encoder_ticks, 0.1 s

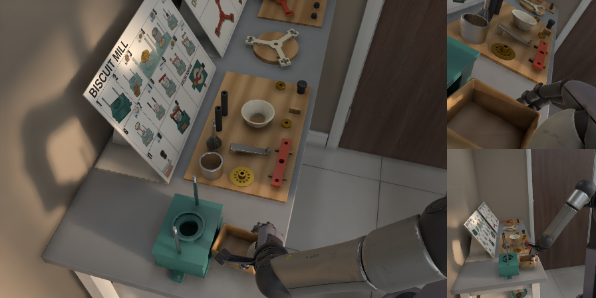R joints 114 -18 -27 99 -8 -41 159, 418 -337 57, 20 -33 -92, -84 -55 1, 63, tips 12 1 104, 20 77 106, 5 77 105, -8 36 47. Torso joints 846. Base. Camera 668 -31 893, -32 -52 -79, -85 53 -1
3340,1839,1737,3172,1963,1581,3859,63,12,1,104,20,77,106,5,77,105,-8,36,47,846,0,0,2048

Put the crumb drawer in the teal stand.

3330,1854,1728,3146,1959,1568,3850,48,14,33,100,19,61,106,4,63,104,-8,36,47,846,0,0,2048
